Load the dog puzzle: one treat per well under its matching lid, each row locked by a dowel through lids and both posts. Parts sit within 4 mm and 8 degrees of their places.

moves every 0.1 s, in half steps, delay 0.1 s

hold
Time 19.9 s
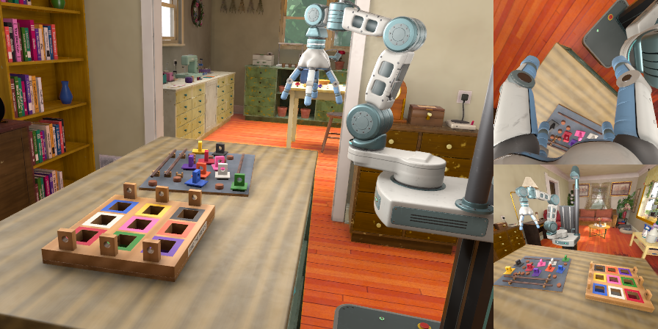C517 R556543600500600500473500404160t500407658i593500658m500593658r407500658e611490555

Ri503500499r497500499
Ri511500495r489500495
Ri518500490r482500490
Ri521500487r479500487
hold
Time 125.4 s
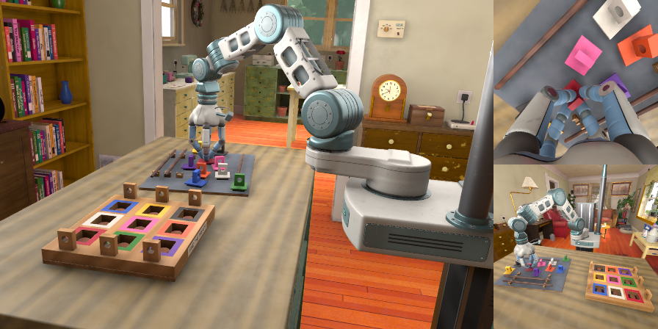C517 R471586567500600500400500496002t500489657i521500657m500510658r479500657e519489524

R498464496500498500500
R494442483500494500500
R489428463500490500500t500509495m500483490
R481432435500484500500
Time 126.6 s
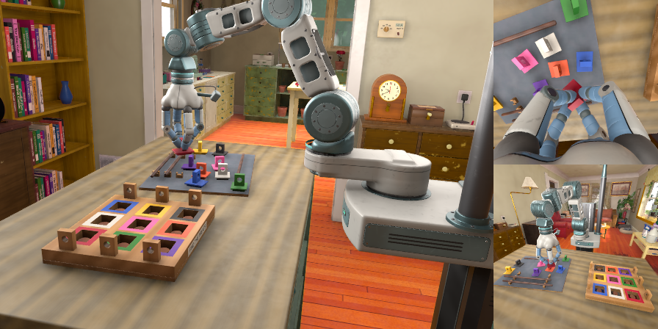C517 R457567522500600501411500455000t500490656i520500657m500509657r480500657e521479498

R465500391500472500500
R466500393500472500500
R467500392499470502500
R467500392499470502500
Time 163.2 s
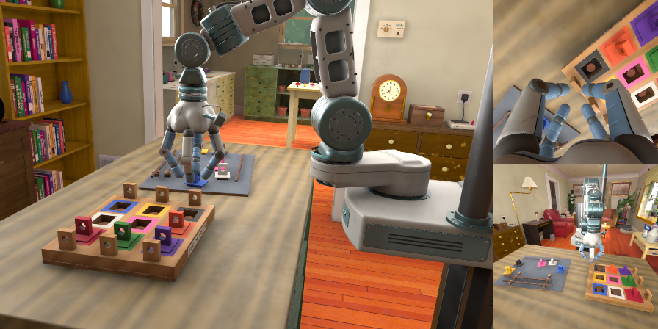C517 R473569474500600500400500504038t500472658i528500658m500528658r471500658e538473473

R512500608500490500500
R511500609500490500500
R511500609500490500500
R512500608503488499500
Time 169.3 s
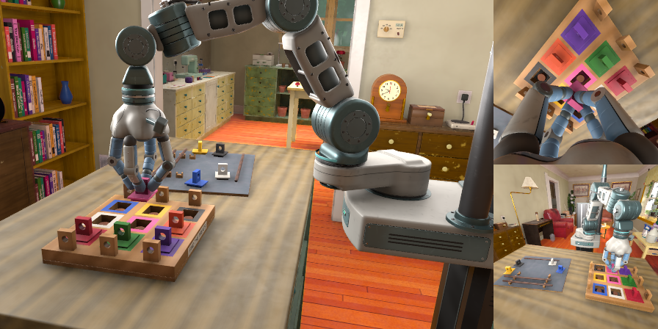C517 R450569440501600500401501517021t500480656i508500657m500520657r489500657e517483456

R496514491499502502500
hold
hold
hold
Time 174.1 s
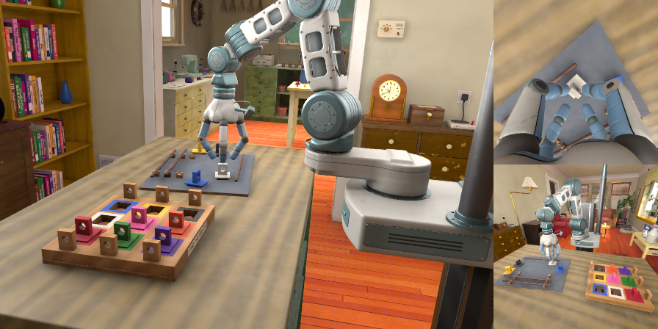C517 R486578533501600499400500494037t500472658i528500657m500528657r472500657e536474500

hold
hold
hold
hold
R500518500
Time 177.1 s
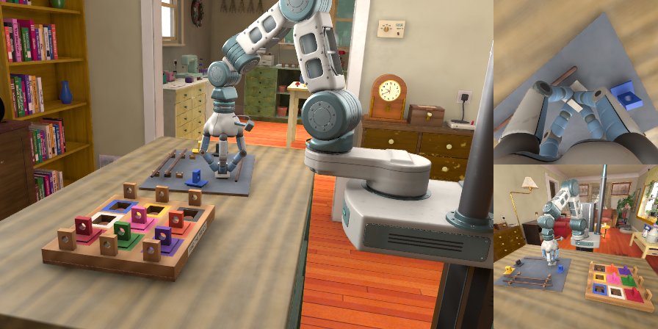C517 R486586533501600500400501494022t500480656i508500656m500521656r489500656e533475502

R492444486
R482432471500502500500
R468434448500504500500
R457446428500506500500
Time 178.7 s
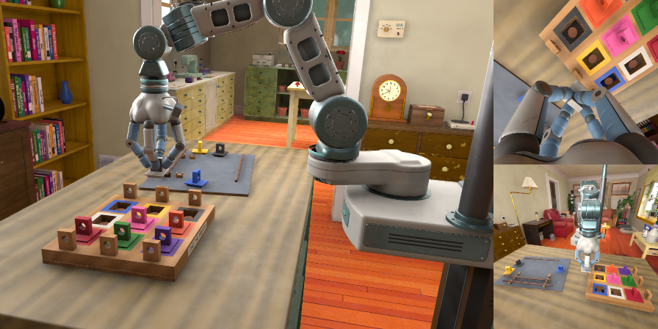C517 R448567471500600500401500510022t500480656i508500656m500521656r489500656e515482471

R443502408500506500500
R445502409500506500500
R450504416499506502500
R456508429
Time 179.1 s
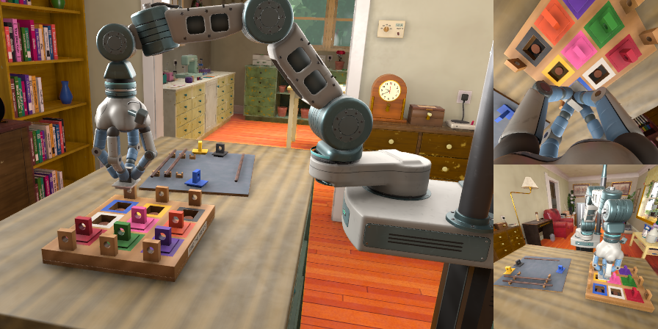C517 R436567451501600501401501515022t500480656i508500656m500521656r489500656e504492461

R470514452499502502500
R483520474
R493514491499502502500
hold
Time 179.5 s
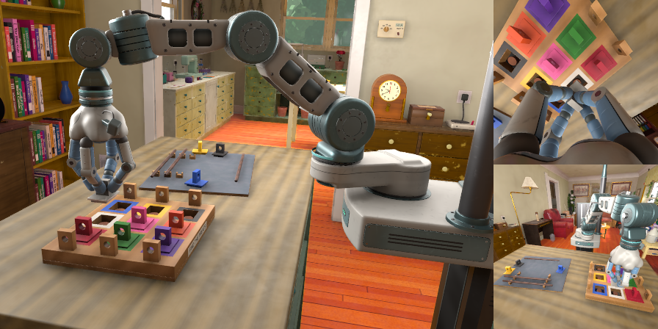C517 R430571442501600500401501517022t500480656i508500656m500521656r489500656e500498457

Ri486499492m500485492r514499492
Ri486499492r514499492
R499502502i486499492r514499492
R500514500i486499492r514499492
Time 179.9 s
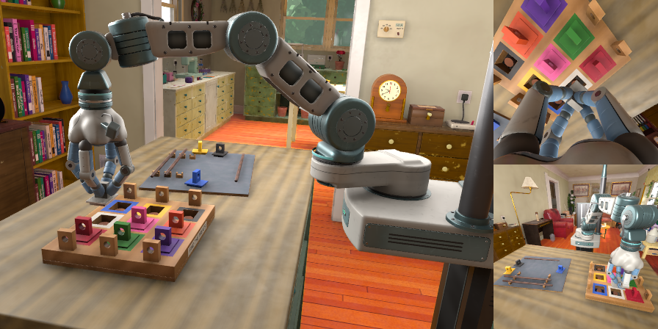C517 R430571442500600500402500518022t500480656i508500656m500521656r489500656e500498458

R501530498t500510495i486499492r514499492
R499538497i486498492r514498492
R499540497i486498492r514498492
R501536498i486498492r514498492
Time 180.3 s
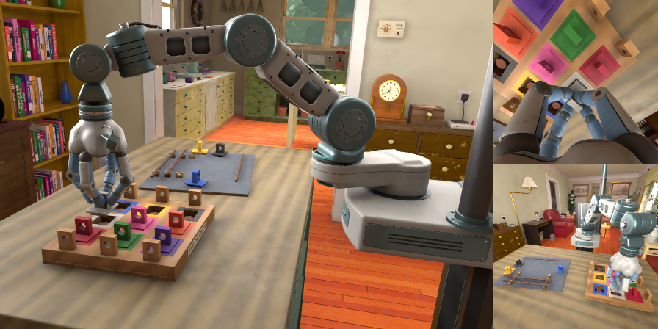C517 R430578442500600500402500518022t500480656i508500656m500521656r489500656e499499457

R502526501i486498492r514498492
R500514500i486498492r514498492
Ri486498492r514498492
Ri486498492r514498492
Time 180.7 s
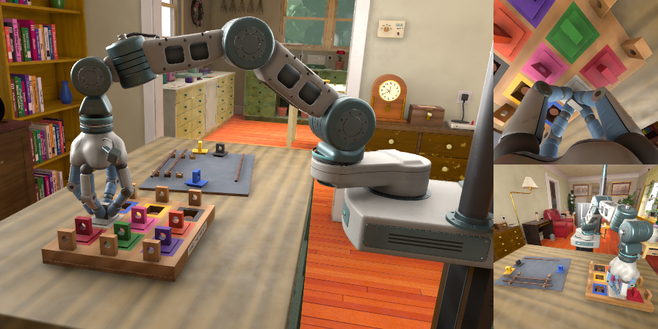C517 R430582442500600500402500518022t500480656i508500656m500521656r489500656e499500457

Ri486498492r514498492
Ri486498492r514498492
R499500502i486498492r514498492
Rt500508496i490499494m500488494r510499494
R498498503t500503499i496499498m500496498r504499498
R500498504t500499500i501500500m500501500r499500500
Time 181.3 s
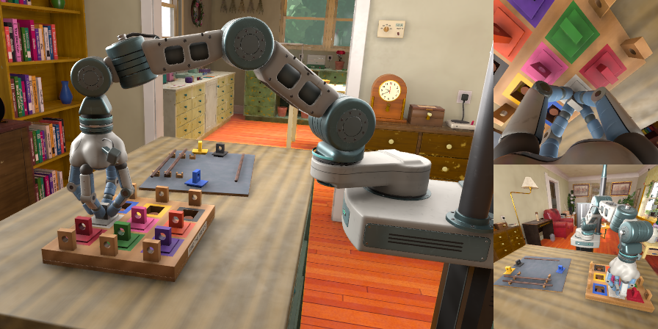C517 R430582442500600500402500518022t500480656i508500656m500521656r488500656e498500457

Rt500497500i503500500m500503500r497500500
Rt500496500i504500500m500503500r496500500
hold
Rt500499500m500501500
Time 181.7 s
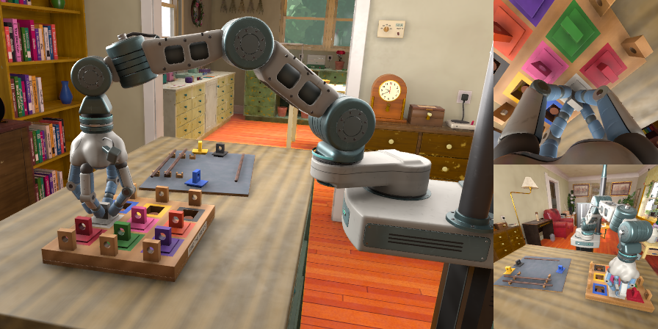C517 R430582443500600500402500518029t500476656i512500657m500524656r485500656e499500457

Rt500503500i505500500m500498500r495500500
Rt500502501i511500501m500499501r492500501
R500496500t500500501i511500501m500500501
R500484500
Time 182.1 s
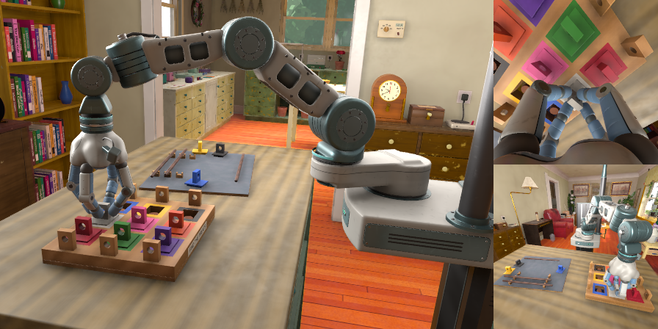C517 R430582443500600500402500518027t500477657i520500657m500523657r478500657e499500457

R501468503t500495500i508500500m500504500r494500500
R508456514m500504500r495500500
R515452530m500504500
R529464557500504500500
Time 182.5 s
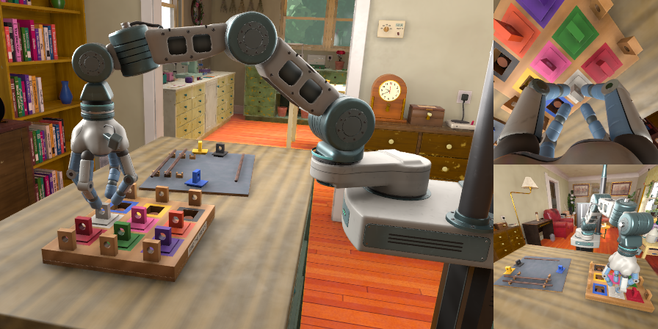C517 R432574445500600500402500517036t500472657i528500657m500527657r473500657e501496459

R542482579r499500500
R549494593501506498500
R553498595501506498500e544460540
R552498596e542466539
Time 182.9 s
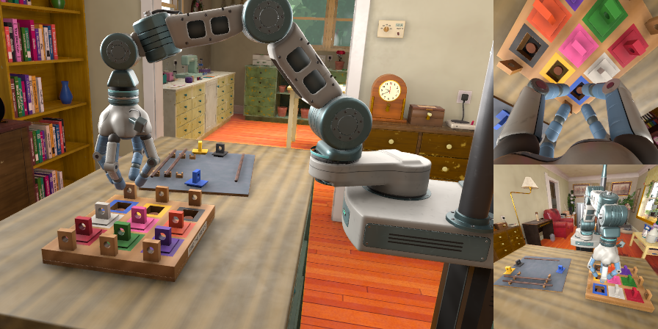C517 R441571464500600500402500522037t500472657i528500657m500528657r472500657e510486468

R551498594500504500500e541470541
R550500595500506500500e538474541
R551500598501506498500e535478539
R552498596501506498500
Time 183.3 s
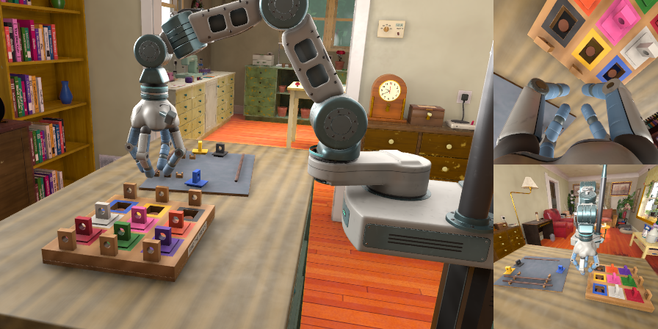C517 R452571484499600500403499525037t500472657i528500657m500528657r472500657e519480477

R552500596501506498500
R550500595500506500500
R548502594
R545512585501504498500
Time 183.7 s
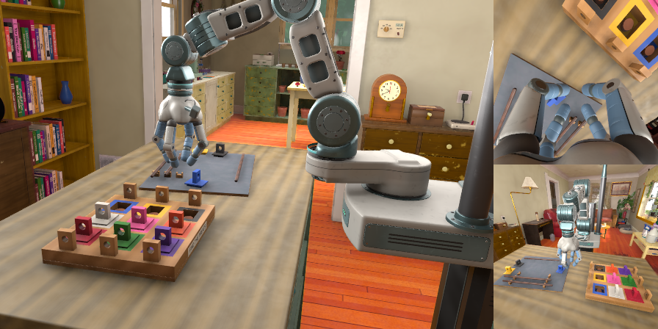C517 R463571504499600500404499528037t500472657i528500657m500528657r472500657e526476486

R537522571501504498500
R524528545
R513528522500502500500
R504518505
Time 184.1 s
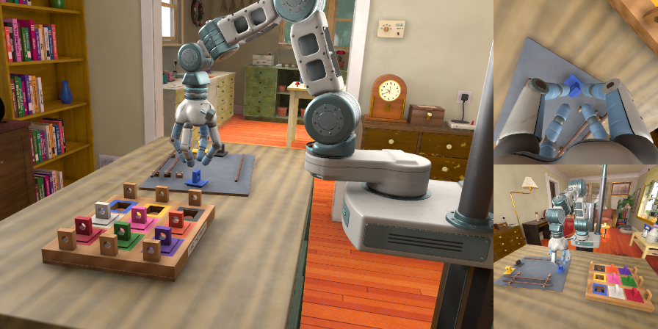C517 R469577515500600500405500530037t500472657i528500657m500528657r472500657e527476491

hold
hold
hold
R499518502
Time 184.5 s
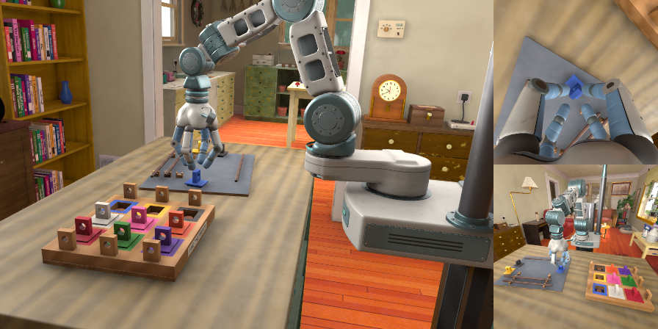C517 R469578515500600500405500531037t500472657i528500657m500528657r472500657e527476491

R499534502t500504500i496500500m500496500r505500500
R500542500
R500536500i496500500r505500500
R500522500t500504500i495500500m500496500r505500500
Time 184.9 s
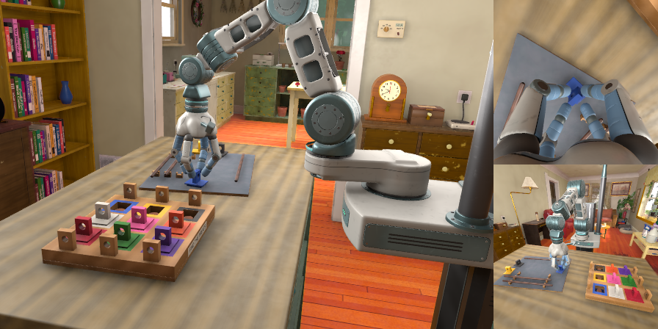C517 R469585515500600500405500531030t500476657i525500657m500525657r476500657e523478492

R500506500m500496500r505500500
Rt500504500i495500500m500496500r505500500
Rt500504500i501500500m500496500r500500499
Rt500504500i500500499m500496500r500500499
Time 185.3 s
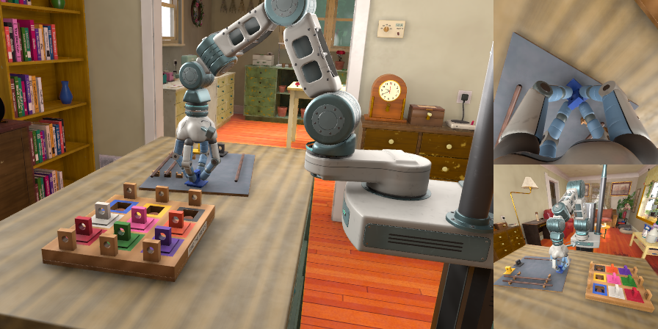C517 R469586515500600500405500531022t500480657i523500658m500521657r479500658e523478493

Rt500504500i500500499m500496500
Rt500504501m500496501
Rt500504500m500496500
Rt500505500m500495500
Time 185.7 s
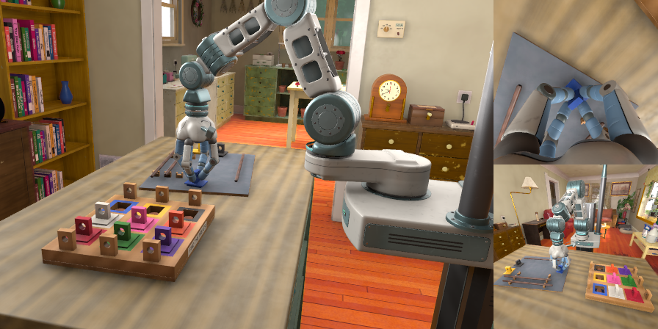C517 R469586515500600500405500531012t500485658i523500657m500516658r478500657e523478493

Rt500505500m500495500
Rt500505500m500495500
Rt500505500m500495500
Rt500502499i497500499m500497498r503500499
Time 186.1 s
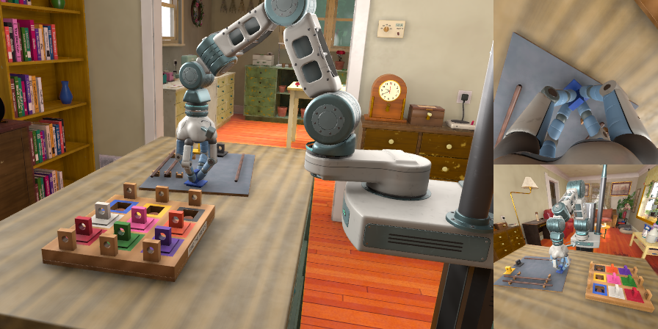C517 R469586515500600500405500531004t500489658i523500657m500512658r478500657e523478493

Rt500506496i490500496m500490494r510500496
Rt500510493i484500492m500483489r517500492
Rt500511493i483500492m500482489r518500491
hold
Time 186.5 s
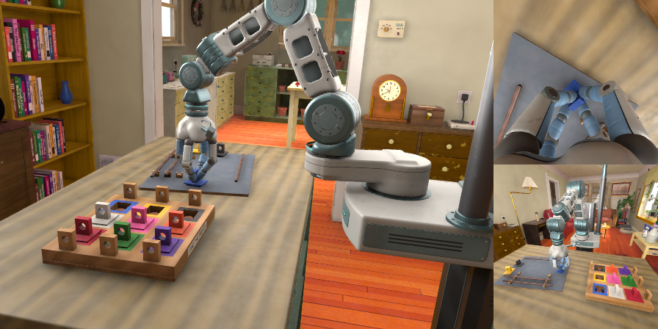C517 R469586515500600500405500531000t500491656i521500656m500510657r480500657e523478493

hold
R500484500
R499466497500502500500
R493448489500508500500
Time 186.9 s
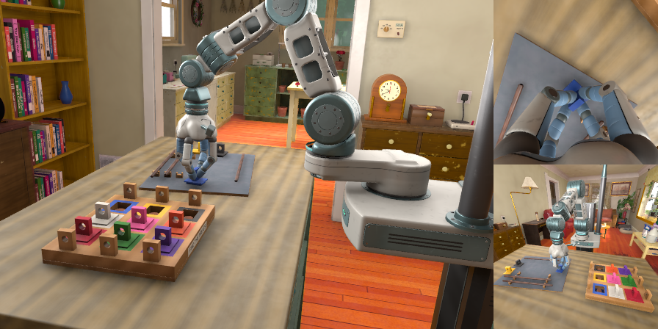C517 R469583515500600500405500531000t500491656i521500656m500510657r480500657e525478492

R486438477500516500500
R478440466500526500500
R474454459499532497500
R468468453498536499500
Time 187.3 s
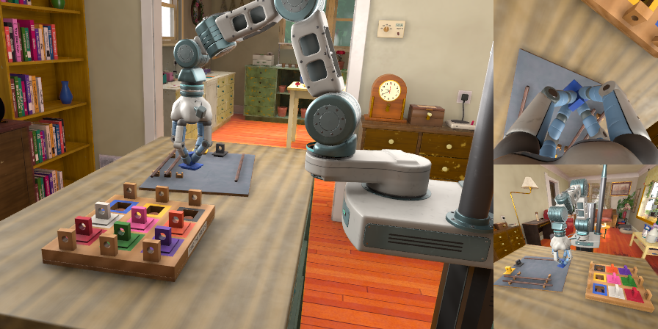C517 R465571508500600500412500547000t500491656i521500656m500510657r480500657e527476487

R466480452500536500500
R469486451500536500500
R469492451500536500500
R469496451500536500500
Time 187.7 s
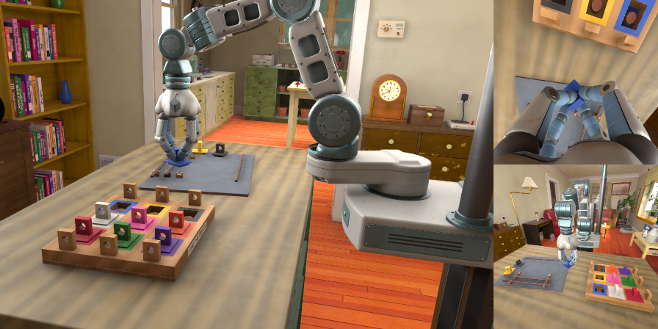C517 R458567498500600500428500569000t500491656i521500656m500510657r480500657e523478482

R469500451500538500500
R469500451499538502500
R469500451499536502500
R470500452500536500500
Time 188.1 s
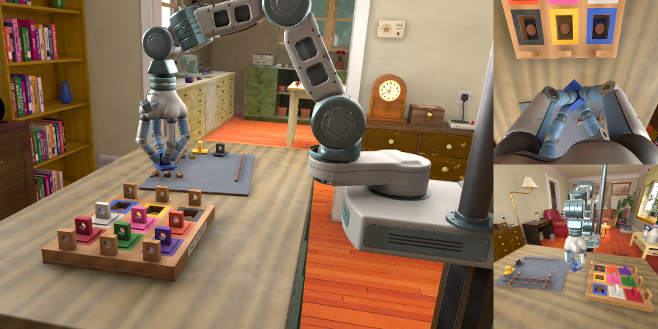C517 R451567487500600500449500586000t500491656i521500656m500510657r480500657e519480477

R469500451500536500500t500509495m499483490r518501491
R469500451500536500500m499483490
R468500453499536502500m499483490
R468500453499538502500m499483490
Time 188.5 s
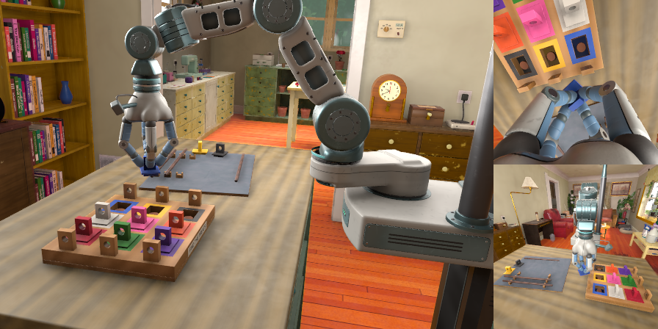C517 R444567477500600500474500597000t500491656i521500656m500510657r480500657e513484472

R469500451500538500500m498483490
R469500451500536500500m498483490
R470502452500536500500m498483490
R472504457499532502500i484501492m498484490
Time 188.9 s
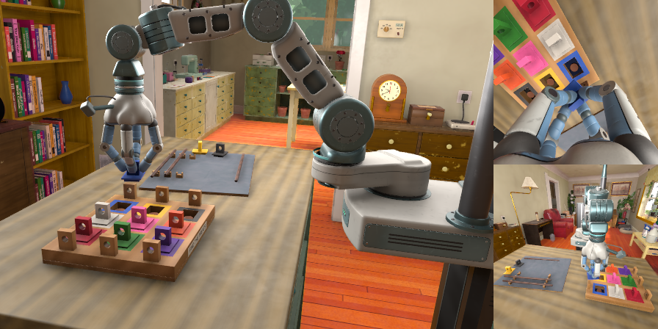C517 R438567467501600500502500600000t500491656i521500656m500510657r480500657e508489467

R476508462499528502500i484501492m498484490
R483516474500520500500i484501492m498483490
R490520485500512500500i484501492m498484490r518501490
R496514495i484501492m498484490r518501490
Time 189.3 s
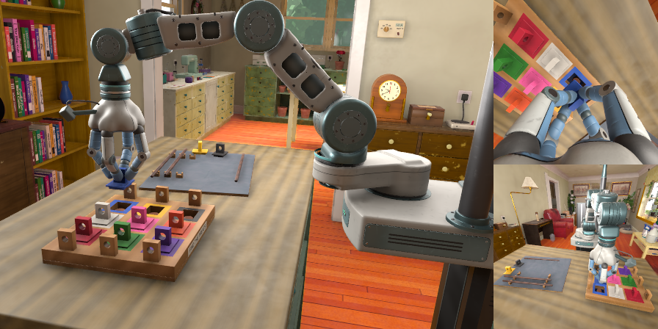C517 R434570461501600500516500599000t500491656i521500656m500510657r480500657e505492464

Ri484501492m498484490
Ri484501492m498484490r518501491
Ri484501492m498484490r518501491
R500502500i484501492m498484490r518501491
R501514498i484501492m498484490r518501491
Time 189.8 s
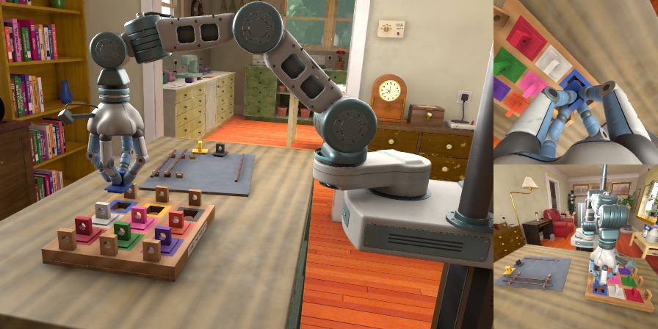C517 R433571461500600499518500598000t500491656i521500656m500510656r480500656e504493464

R501530498i484501492m498484490r518501491
R501538498i484501492m498484490r518501491
R500540500t499508496m498484491r518501491
R500536500t499508496m497484491r518501491
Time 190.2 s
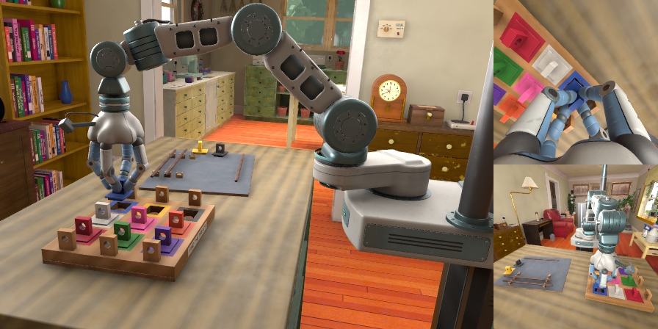C517 R434577460500600499517500598000t500491656i521500656m500510656r480500656e503494464

R500526500t499508496m497484491r518501491
R500514500t499508495i484501492m497484490r518501491
Rt499508495i484501492m497484490r518501491
Rt499508495i484501492m497484490
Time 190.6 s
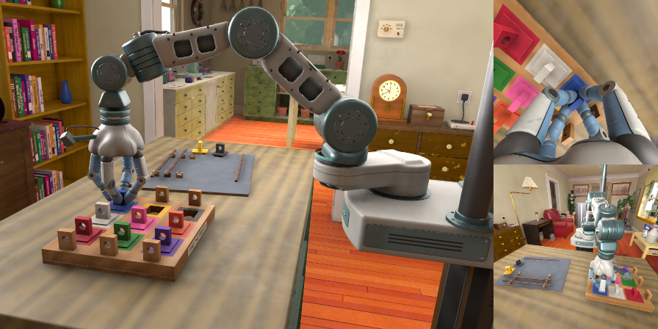C517 R434582460500600500517500598000t500491656i521500656m500510656r480500656e502495464

Rt499508496i484501493m497484491r518501491
Rt499506497i488501494m498488493r514501493
Rt500502499i496500498m499496498r505500498
R499498502t500499500i501500500m500501500r499500500
Rt500497500i503500500m500503500r497500500
Rt500495500i505500500m500505500r495500500
R500500500t500486500i510500500m500513500r490500500
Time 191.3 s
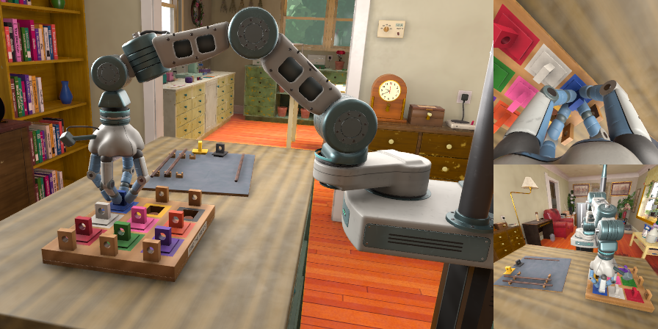C517 R433582460500600499517500598006t500488657i524500656m500513657r477500657e502495464

Ri507500500r493500500
Rt500491501i502500501r499500501
Ri495500501r505500501
R500498500
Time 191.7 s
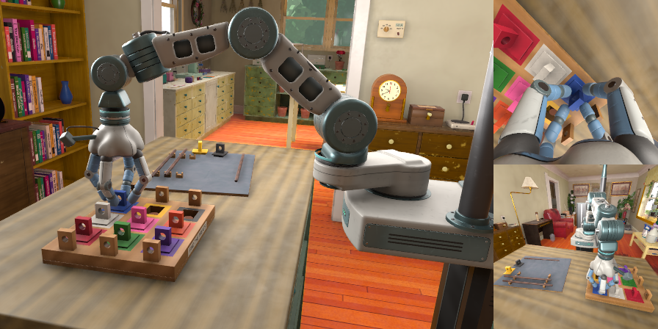C517 R433582460500600499517500598029t500475657i529500657m500524657r472500658e502495464

R500484500m500501501r503500500
R501468503t500496500i502500500m500505501r497500500
R504456516502498501500
R507452532t500497500m500503500
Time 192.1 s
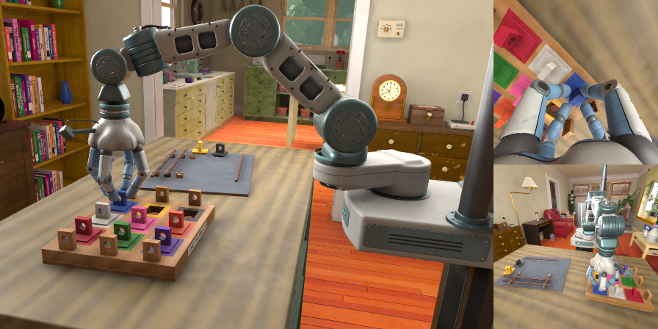C517 R434576461500600500517500599036t500472658i527500658m500527658r473500658e504493464

R513464559500498500500
R519482586498496499500
R522494604498496499500
R521498606500496500500
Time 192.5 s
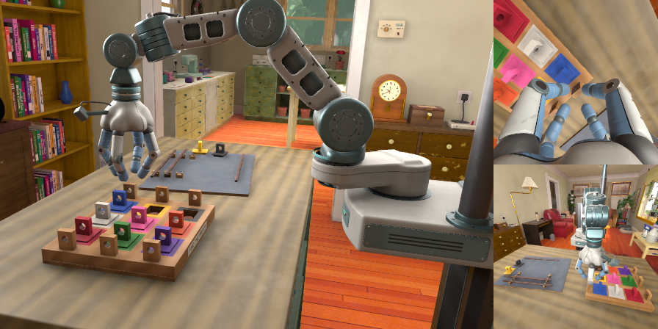C517 R437571478500600499514501599038t500471658i528500658m500528658r472500658e507489473

R522500604500496500500
R523500605501496498500
R522500607501496498500
R523500605500494500500e506500545
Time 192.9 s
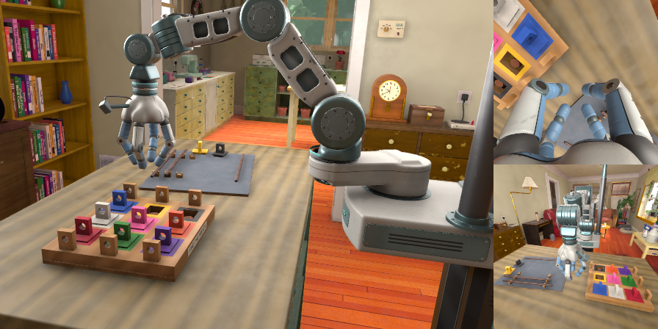C517 R442571500500600500511500599038t500471658i528500658m500528658r471500658e509487484

R523500605
R522500604502496501500
R522500607503496499500
R522500607501496498500
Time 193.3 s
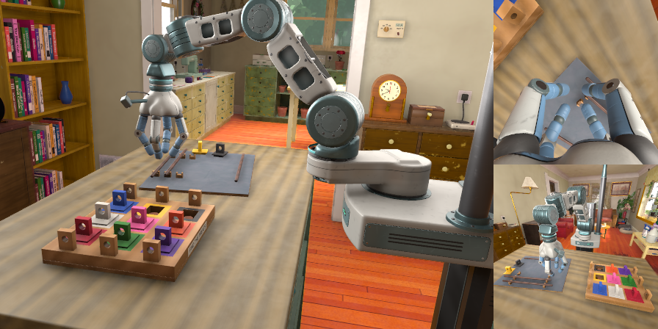C517 R447571523500600500508500600038t500471658i528500658m500528658r471500658e511487494

R523500605500496500500
R522500607500496500500
R521500606500496500500
R522500604500494500500
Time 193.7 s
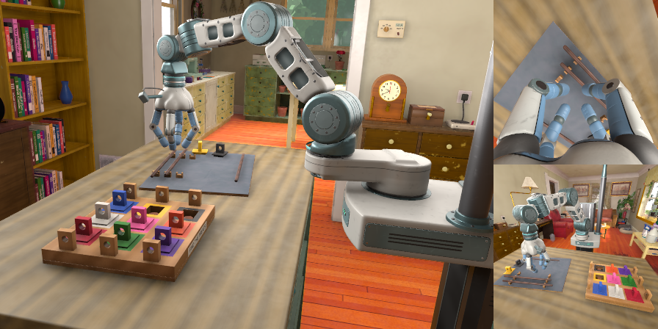C517 R452571545500600500505500600038t500471658i528500658m500528658r471500658e511490508

R522500604
R522500604502496501500
R523500605502496501500
R523500605500496500500
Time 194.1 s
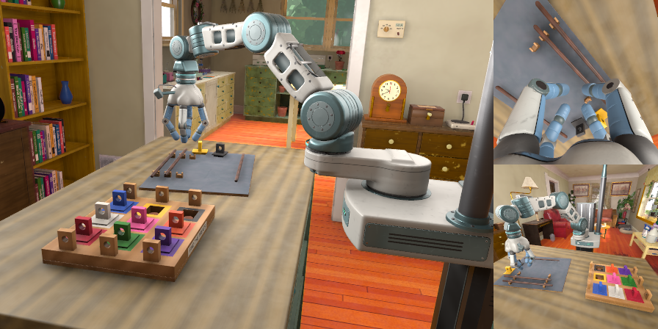C517 R456571568500600500501500600038t500471658i528500658m500528658r471500658e512495522

R522502607500496500500
R522506604500494500500
R519512593
R515522576502498501500
